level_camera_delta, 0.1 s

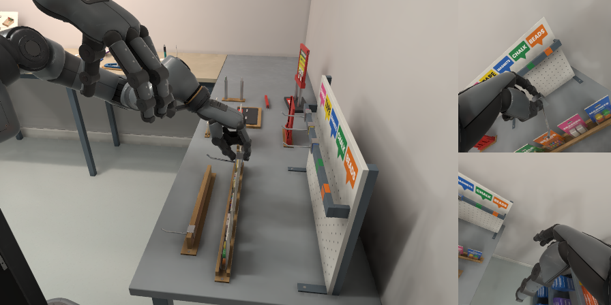R -132 152 380, 0 100 0, 92 0 -39, 96, tips 17 -13 122, 29 106 123, 6 107 125, -18 107 121. L 11 396 629, 16 99 -2, -98 16 10, 0, tips 27 -49 119, 26 -79 126, 6 -35 77, -12 -33 68. Base. Camera 638, 1 53 85, 100 -1 0

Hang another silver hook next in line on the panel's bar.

R500500500500500500500t500500500 L547476489499500500500t501498499i500503500m500499500r500499501 B500500500
